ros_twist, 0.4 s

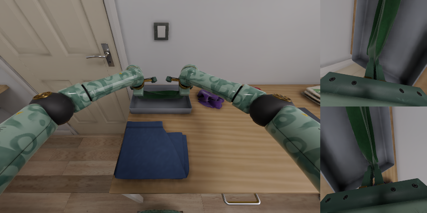R 721 -127 91, 53 0 -85, 85 1 53, 7. L 721 113 88, 53 0 -85, -85 1 -53, 3. Base. Head 0 46. Camera 179 0 517, 70 0 -72, 0 -100 0

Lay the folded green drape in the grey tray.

right_twist: {linear: {x: -0.018, y: -0.001, z: -0.021}, angular: {x: 0.00, y: 0.06, z: 0.00}}
right_gripper: {position: 0.006}
left_twist: {linear: {x: -0.017, y: 0.001, z: -0.020}, angular: {x: 0.00, y: 0.06, z: 0.00}}
left_gripper: {position: 0.000}
cmd_vel: {linear: {x: 0.000, y: 0.000}, angular: {z: 0.000}}
head: {pan: 0.00, tilt: 0.00}
